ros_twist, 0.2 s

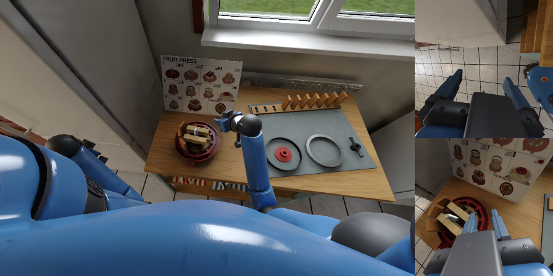R 515 2 187, 55 43 -71, 61 -79 0, 36. L 287 512 168, 23 33 -92, -21 -90 -38, 94. Base. Camera 94 8 785, 47 6 -88, 12 -99 0

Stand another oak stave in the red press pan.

right_twist: {linear: {x: 0.131, y: -0.204, z: -0.020}, angular: {x: 0.01, y: 0.01, z: -0.34}}
right_gripper: {position: 0.036}
left_twist: {linear: {x: 0.000, y: 0.000, z: 0.000}, angular: {x: 0.00, y: 0.00, z: 0.00}}
left_gripper: {position: 0.094}
cmd_vel: {linear: {x: 0.000, y: 0.000}, angular: {z: 0.00}}
